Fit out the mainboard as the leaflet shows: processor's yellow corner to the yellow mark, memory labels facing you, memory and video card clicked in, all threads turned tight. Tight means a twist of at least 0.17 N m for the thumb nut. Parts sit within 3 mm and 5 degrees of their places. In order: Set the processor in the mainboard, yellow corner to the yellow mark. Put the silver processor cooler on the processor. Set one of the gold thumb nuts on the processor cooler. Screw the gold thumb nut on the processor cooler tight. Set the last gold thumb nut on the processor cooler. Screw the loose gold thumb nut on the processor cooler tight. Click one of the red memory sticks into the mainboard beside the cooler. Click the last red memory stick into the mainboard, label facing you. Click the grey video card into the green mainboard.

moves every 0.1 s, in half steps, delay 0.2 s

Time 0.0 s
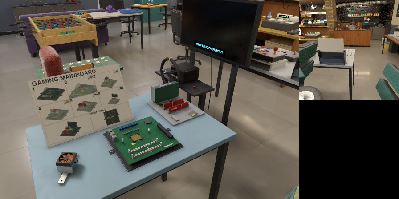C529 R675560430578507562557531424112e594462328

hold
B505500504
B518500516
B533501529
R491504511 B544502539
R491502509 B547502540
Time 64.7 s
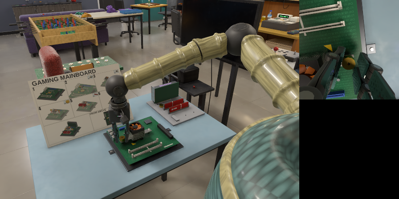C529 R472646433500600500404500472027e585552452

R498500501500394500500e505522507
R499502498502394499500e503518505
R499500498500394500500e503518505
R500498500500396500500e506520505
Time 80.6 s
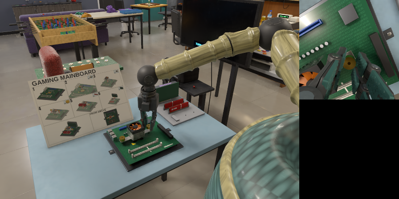C529 R500643450500600500597500476021e614547451

R500514500
R498500501
hold
hold
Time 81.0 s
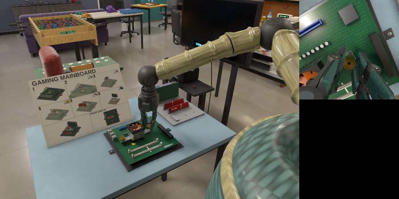C529 R500643450499600500597501476021e614546451

hold
hold
hold
hold
R500502497
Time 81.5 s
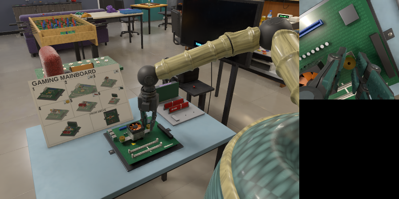C529 R500643450499600500597501476021e614547451

R500506497
R499510498
R500500500500500500500
hold
hold
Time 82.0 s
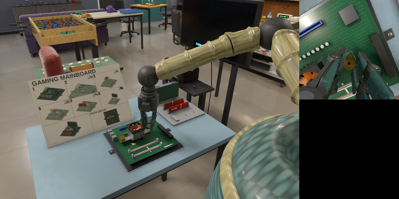C529 R500644450499600501597501476021e614546451

hold
hold
hold
hold
R500500497
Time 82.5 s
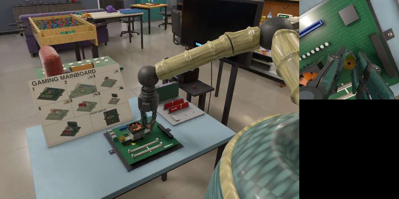C529 R500643450499600501597501476021e614546451

R499504498
R499506498499500498500
R499506498
R499506498
R500506497
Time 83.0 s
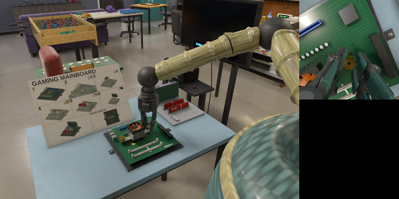C529 R500644450500600501597501475021e614546451

R500506497
R499506498
R500506497
hold
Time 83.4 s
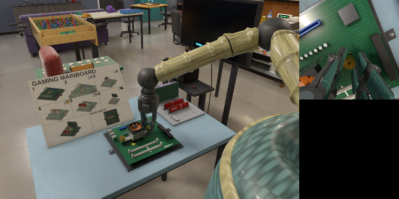C529 R500646450499600501597501476021e613547451

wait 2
R499508498
R499506498
hold
R500506500
hold
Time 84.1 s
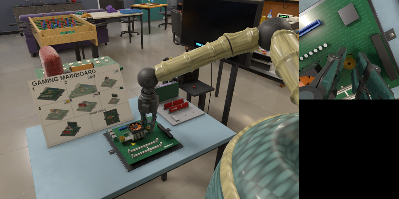C529 R500646450499600501597501475021e613547451

R499506498
hold
R498506501
hold
R500506500
R502506499
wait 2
R500506497
R499508496
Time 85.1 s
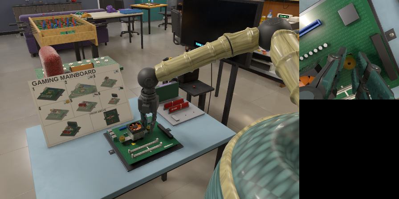C529 R500646450499600501597501475021e613547451

hold
R498506497
hold
R497506495
R496506498
R494506499
R496506501
hold
R497506502
R498506504
hold
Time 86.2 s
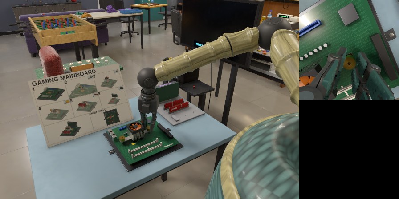C529 R500646450500600500597501475021e613546451

R500506503
R501506504
R502506503
R504506502
hold
R504506499
R506508498
hold
R507506495
R505506494
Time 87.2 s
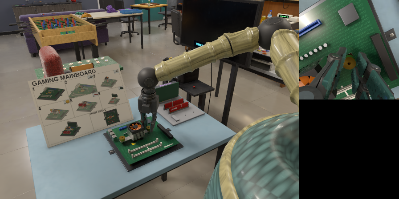C529 R500646450499600501597501476021e614546451

R503508493
R499508496499502498500
R499506498
R496506501
R495506503
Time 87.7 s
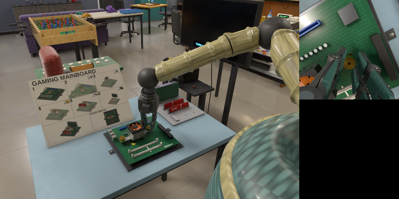C529 R500646450499600501597501475021e613546451

hold
hold
R498506501
hold
R497506502
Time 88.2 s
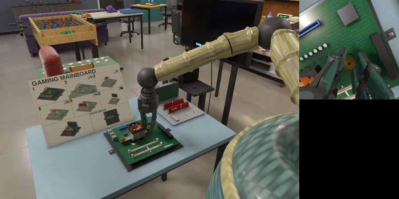C529 R500646450500600500597500474021e613546451

R494506502
R491506501
hold
R498500501500500500500
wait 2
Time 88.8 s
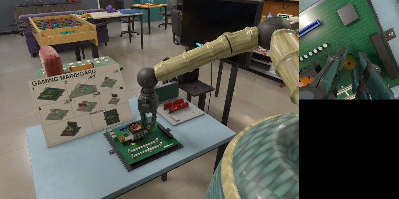C529 R500646450500600500597500474021e612546451

hold
hold
R496502501500514500500
R497502502500534500500
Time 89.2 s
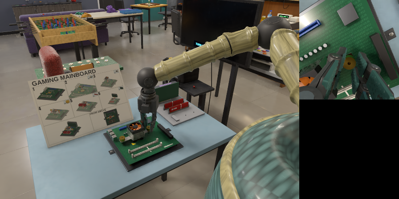C529 R500646450500600500597500474021e613546451

R497502502500564500500e496492498
R497502502500592500500
R498502501500604500500e490478492
R498502501500606500500
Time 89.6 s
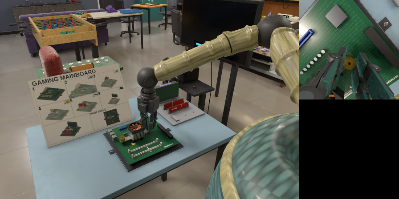C529 R500646450500600500582500443021e612544451

R498502501500606500500e487476492
R498502501500608500500
R498502501500608500500e483474490
R497502500499608498500e483474490
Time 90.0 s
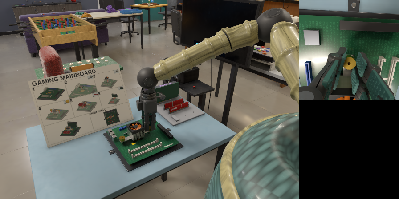C529 R500646451500600500509500400021e609537448

R497502500499608498500e482472488
R497502500500608500500e478470486
R497502500500606500500
R497502500500606500500e476466483
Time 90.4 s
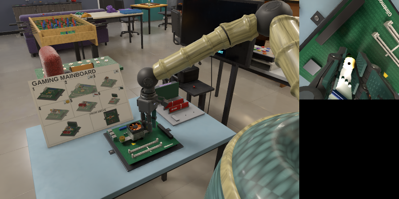C529 R500646451500600499443499418021e607533446

R497502500499606498500e476466483
R497502500499608498500e472464481
R497502500502608499500e470460477
R497502500502604499500
